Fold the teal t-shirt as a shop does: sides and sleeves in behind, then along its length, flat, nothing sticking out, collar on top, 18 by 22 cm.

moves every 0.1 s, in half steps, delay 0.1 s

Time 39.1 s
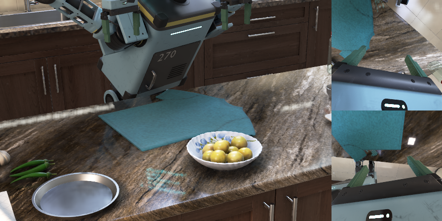C521 R463601675500600501426500433110e397561711 L562603715500600500575500566110e603568778

hold
B501499496
B503497484
B506495468
B508492454
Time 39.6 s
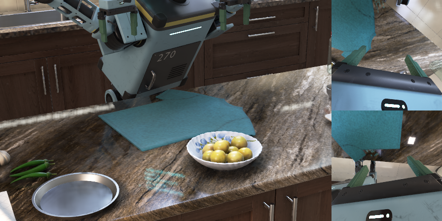C521 R460601675500600500424500436110e395561712 L559603712500600500577500564110e602568775

B510489442
B511488434
B512487431
B512487431
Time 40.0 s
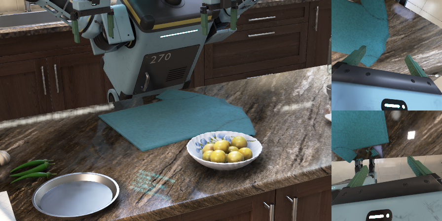C521 R437601676500600501413501450110e382561723 L542603694500600500587500549110e596568750

B512488435
B510490443
B508492454
B505495468
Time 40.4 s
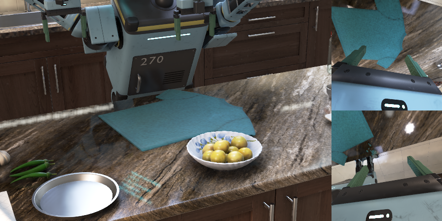C521 R415601681501600501405501468110e369561739 L521603679500600500595500531110e584568723

B503497483
hold
hold
hold
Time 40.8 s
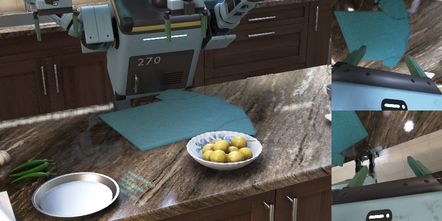C521 R410601683500600500404501472110e365561744 L516603676500600500596500527110e579568715

hold
hold
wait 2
R498502500500498498500
R492506499499498496500
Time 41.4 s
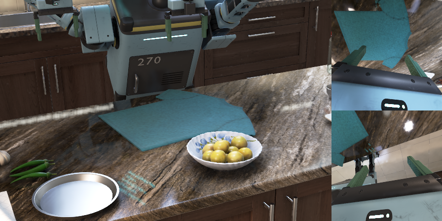C521 R410601683500600500404500472110e366561744 L516603677500600500596500527110e580568715

R488510500499496494500
R484516499501494494500
R482520499501490492500e478532504
R481526497500488488500
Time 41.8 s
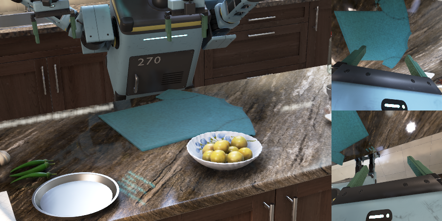C521 R407603683504600500405504469110e362566744 L516603677500600500596500527110e580568715

R483530497500486488500
R485536495499482486500
R489540494499478486500
R494544491498476486500e472566483
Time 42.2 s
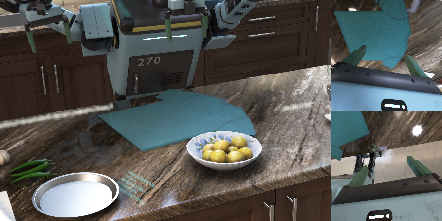C521 R404609682514599501410513458110e356576744 L516603677500600500596500527110e580568715

R504548487498472486500e473574472
R512550486498466486500e479572463
R521548484496462487500e484570458
R531546482494460489500e491566451
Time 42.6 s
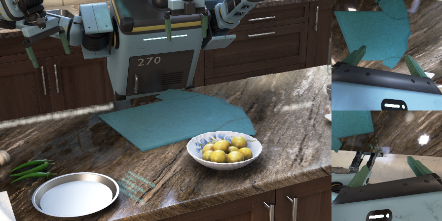C521 R404620679525597504423522440110e351591739 L516603677500600500596500527110e580568715

R539544479494458491500e498562442
R547542477493454493500e504556434
R555536478491450496500e512542429
R558530481491450497500e515534428
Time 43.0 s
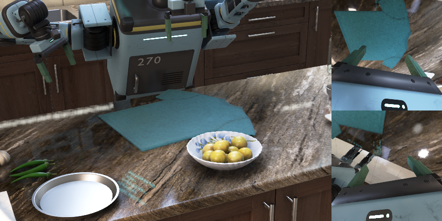C521 R412629675530595508449523417110e350605726 L516603677500600500596500527110e580568715

R560524483490448500500e523528427
R560520483486450502500e528516428 Le498498500
R558514485487452504500e530506432
R561510487485448509500e536494428 Le500502500
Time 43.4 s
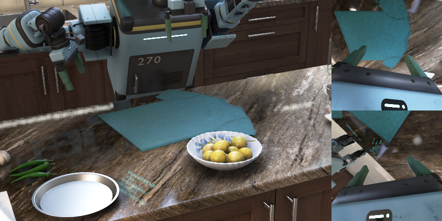C521 R424635671527595512482517403110e355611711 L516603676500600500596500527110e580567715

R553508488486452511500e535486437
R543504490486458511500e534480449 Le500500500
R537502493488462512500e535478455
R533500494488466512500e532474462
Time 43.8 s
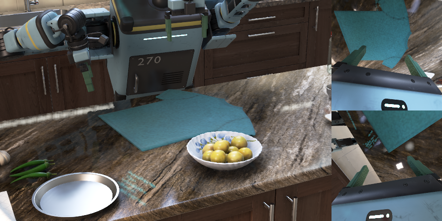C521 R436637669516598509518506402110e363608697 L516603677500600500596500527110e580567715

R527498493488470512500e527476469
R521498494490474512500e526478473
R518498497492478510500e523476480
R514498498493484507500e514480487
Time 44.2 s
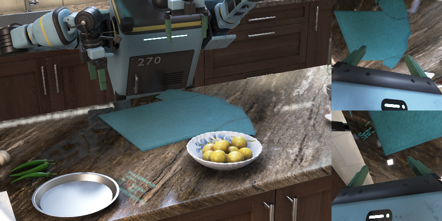C521 R442637667505600504540501409110e369603689 L516603677500600500596500527110e580567715

R508498497495490507500e512486490
R504500497497494505500e507490495
R502500500
R500500500500498500500
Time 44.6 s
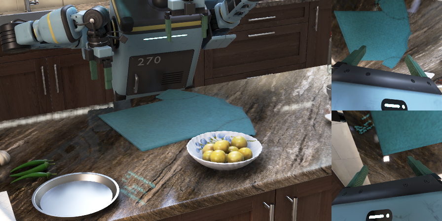C521 R444636667500600500549500413110e372600687 L516603677500600500596500527110e580567715

hold
R500500500
L500500500500500500497
R500502500 L500508500500494500500
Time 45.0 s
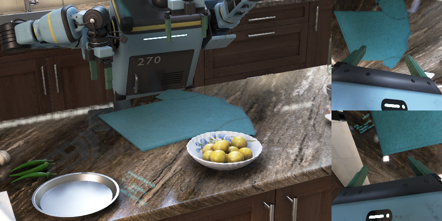C521 R444636667500600500549500413110e372599687 L516603677500600500596500527110e580567715

R500504500500500500495 L502518502500488500496
R500508500 L504526501500482500500
R502510500500500500492 L505530503500478500496
R502510500 L503532506500476500500
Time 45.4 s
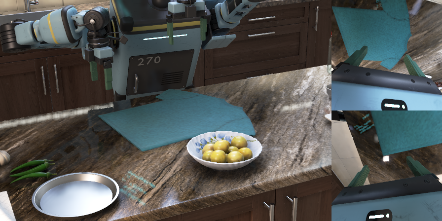C521 R444637667500600500550500413105e372600687 L516606677500600500594500535103e581568715

R500510500500500500496 L503532506500476500496
R500512500 L503536506500474500500
R500512500500500500496 L501536508500472500495
R500512502 L504538509502470500500
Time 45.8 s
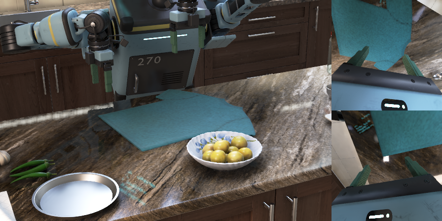C521 R445640667500600500549500413098e372601687 L517614678500600500585500552095e583570715

R500512502500500500496 L502538510500470500495
R502514500 L502540512500468500500
R502514500500500500495 L501540514500468500494
R500514500 L501540514500468500500e507500505
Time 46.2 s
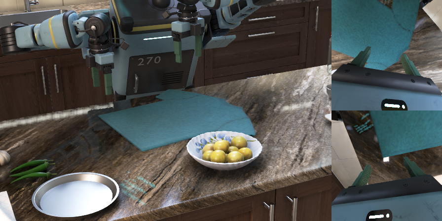C521 R445642667500600500549500413090e372602687 L517622680500600500571500571085e586572715

R500514500500500500496 L501540514500466500495e505498505
R500516500 L499538514500466500500e505500503
R502516500500500500495 L499538514500466500495e504500501
R502516500 L499538518500466500500
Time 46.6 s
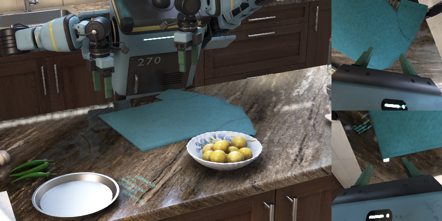C521 R445646667500600500549500413081e371603687 L517631683500600500551500586074e587572716

R502516502500500500495 L496536521500466500494
R500516502 L492536526500466500500
R500514500500500500496 L489534530500466500495
R500516500 L488534535500466500500e497506494
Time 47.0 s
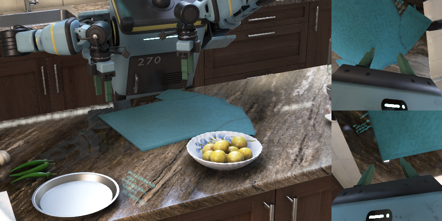C521 R445649667500600500549500413071e371604687 L516639688500600500527500596063e587572716

R500516500500500500495 L486532535500466500495e495504495
R502516500 L486532537500466500500e489496498
R502514500500500500496 L485530539500468500497e491502494
R500514500 L483528540500470500500
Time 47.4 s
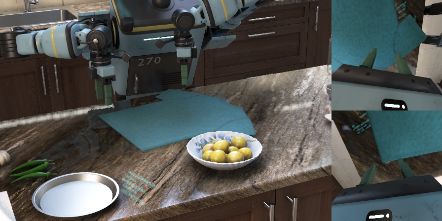C521 R445653667500600500549500413062e371606687 L513647695500600500501500600053e585572715

R500514500500500500496 L484526537500472500497
R500514502 L484526537500474500500
R500514502500500500496 L486524535500476502500e486504492
R502514500 L486522533500476502500e488508490
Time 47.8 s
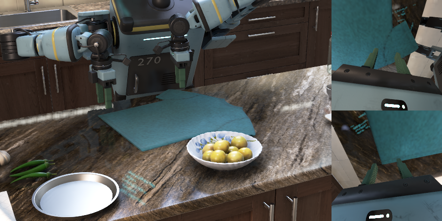C521 R445656667500600500549500413054e371607687 L510653704500600500479500598047e581571714

R502512500500500498497 L486520533500478500497
R500512500 L488520533500482500500
R498510500500500500497 L487516531500484500500
R500510500 L487516529502484500500e480506489
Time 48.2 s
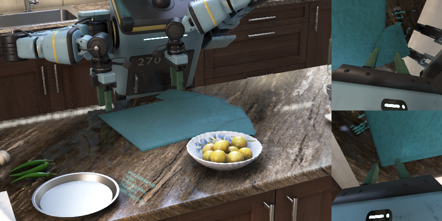C521 R446658667500600500549500413047e371608687 L507657711500600500464500593044e578572712

R502510500 L489514526500486500500e487520484
R502508500 L490512524500488500500e489520486
R502508500 L490510522500490500497
L493506516500492500500
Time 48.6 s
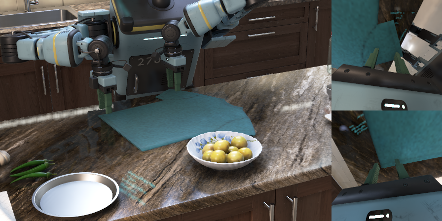C521 R446661667500600500549500413044e371609687 L504660717500600500454500589044e574574709

R498502500500500500497 L497502507
hold
R500500500
hold
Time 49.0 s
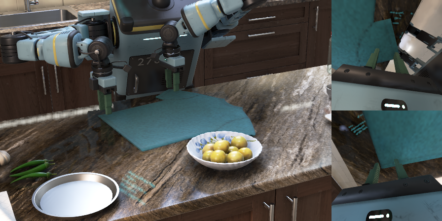C521 R446661667500600500549500413041e371609687 L503661719500600500450500587041e573574709

hold
R500502498 L499504496
R499506496500500500497 L501506494
R497508494 L503506491
R497510494 L503508491
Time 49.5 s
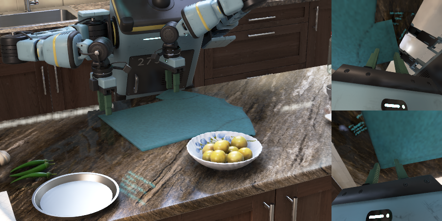C521 R446662667500600500549500413038e371609687 L503662718500600500450500587041e573575708

R499510494 L501510492
R499510496 L501512494
R500510498 L501512496
R500512498 L502510498
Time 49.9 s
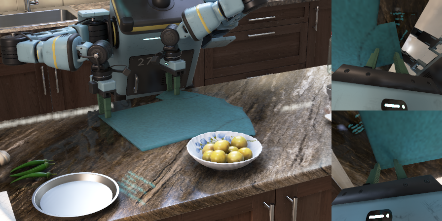C521 R445664666500600500549500413038e371610687 L504664716500600500451500587041e573576708

R500510500 L502510498
R500508500500500500497 L502510500
hold
hold
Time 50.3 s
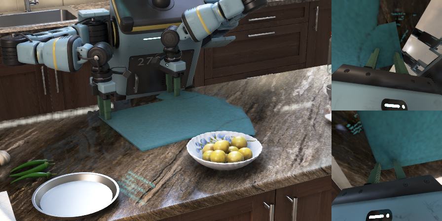C521 R445666666500600500549500413035e371611687 L504665716500600500450500587041e573577707

hold
hold
R502504498500500500496 L504508497502500500494
R501504496500500500490 L505506493502500500490
R503504493 L505506493
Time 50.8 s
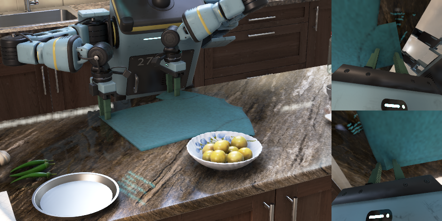C521 R446665665501600499549499413026e371611687 L504665716500600500451500587033e573577707

R503504493500500502495 L503506493500500500492
R503504493 L505506493
R503504495502500500495 L505506493500500500494
R503504495 L505506493
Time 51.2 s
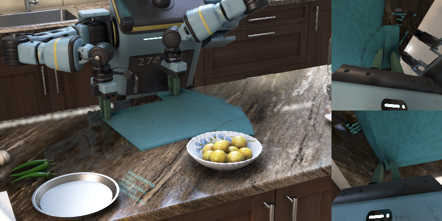C521 R446665664500600500549500413016e372611686 L505665715500600500451500587018e574577707

R503504493500500500495 L505506493500500498494
R503504493 L505506493
R503504493500500500497 L505506493500500500496
R503504493 L507506493
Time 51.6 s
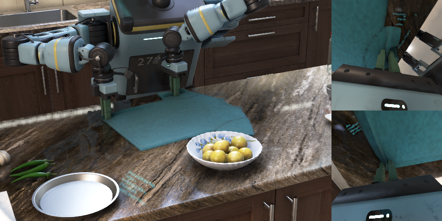C521 R447665663500600500549500413007e373611685 L505665713500600499451500587006e575578708

R503504493 L505506493
L503506495
hold
L502506498502500500495
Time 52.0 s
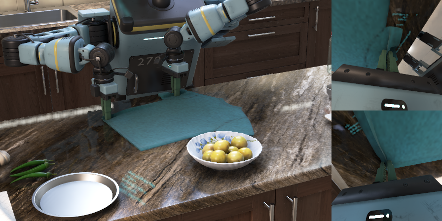C521 R447665662500600500549500413007e373611685 L506665712500600500451500587005e576578708

hold
R502504498 L502506498
hold
hold
hold
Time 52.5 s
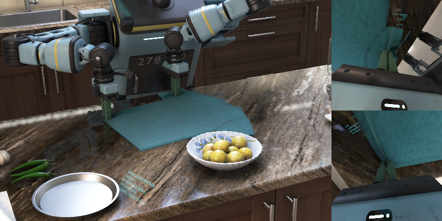C521 R447665662500600500549500413007e373611684 L506665712499600500451499587003e576578708

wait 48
R500500498502500502500 L504498497502500500500
R502498498507500503500 L505488495505500503500
R504494497509500504500e514492487 L503482493507500505500
R502492498509500504500 L504478491509500504500
R500490498509500506495 L506474489509500504500
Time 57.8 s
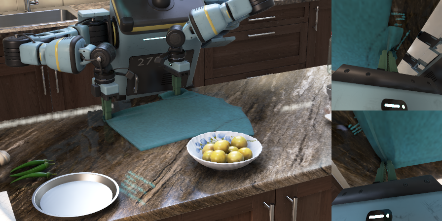C521 R448665662498600504549504413006e375610683 L507663711498600503450496587003e579579709

R501490496509500506500 L506472487509500506500e524502510
R503490493509500506500 L508474486511500506500e524502510
R503490495511500506500 L509472482513500506500
R503490493511500506500 L511472480513500506500
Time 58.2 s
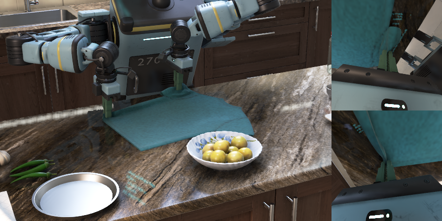C521 R448662661494599511549512414004e378609680 L508657709494599511451488586003e585580711

R504488491511500506500 L514474477512500508500
R504490491514500508500 L515476473512500508500
R506490491514500508500 L517478471514500508500
R504492491514500508500 L517482469514500508500
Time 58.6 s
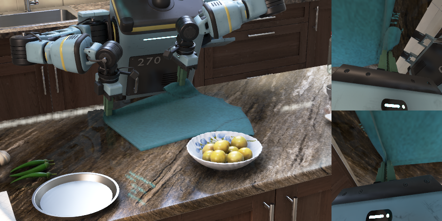C521 R449660659489597520548523415004e383608677 L511651704488597520452477585003e591583712

R506492491514500508500 L518484466514500508500
R506494489514500510500 L520488464514500508500
R506496489514500510500e531494482 L520492464514500508500
R506498489514500508500e530490484 L520498464514500508500
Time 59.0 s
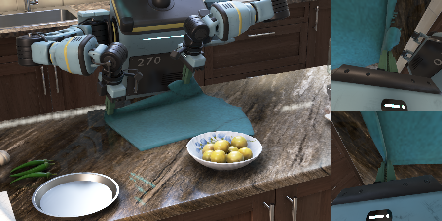C521 R450658657483594530546534418004e389607673 L515647696483594530454465582003e594588712

R506496491514500508500e528484487 L520502464514500508500
R506498491514500508500e530488486 L520506466514500508500
R504500489514500508500e530492486 L519508468513500506500
R503502493 L511506480509500503500
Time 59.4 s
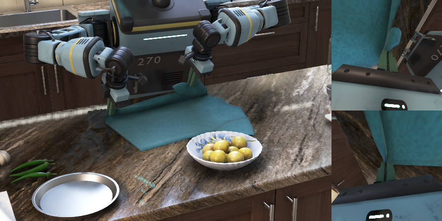C521 R452657655478589540544545422004e396605669 L520647688477589540456454577003e595593711

L503502493
hold
hold
hold
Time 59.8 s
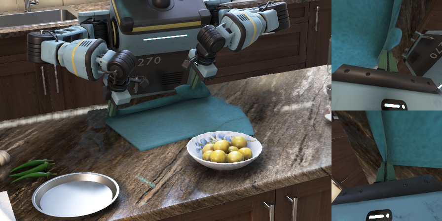C521 R452658654476587543543549424004e398604668 L521648686476587543457451576003e595595710

hold
hold
hold
R501502496507500503500 L506506489505500505500
R505502493513500506500e528492489 L514514475512500508500
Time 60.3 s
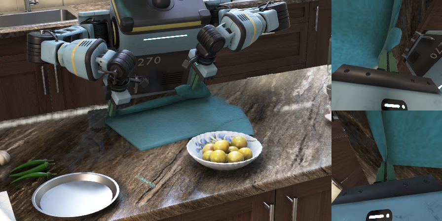C521 R452658654476587542543549424004e398604668 L521648686476587543457451576003e595595710

R506504491514500508500 L517520471514500508500
R504504491512500508500e532494488 L514522475513500506500
R501508494512500508500e529494491 L511522480511500506500
R503504495511500506500e529498491 L511522482511500506500
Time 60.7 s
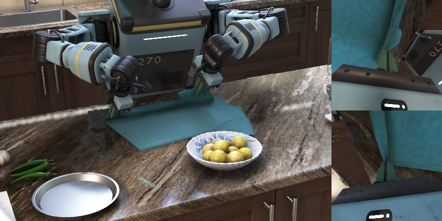C521 R453659652472582551540558429004e404603666 L524652680471581551460442571003e593601708

R503504495511498506500e525496493 L509522484511500506500
R501506496511500506500 L508522486509500506500
R501506496509500506500e525496493 L506522489507500505500
R502506498509500506500 L505520493509500504500
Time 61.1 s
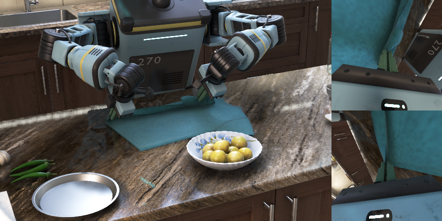C521 R454660651468576557537565434004e410603665 L526656677467576557463434566003e591607706

R502504498507500505500e519492494 L503518495509500504500
R500504500507500503500 L503516495507500503500
L502510498
R500502500
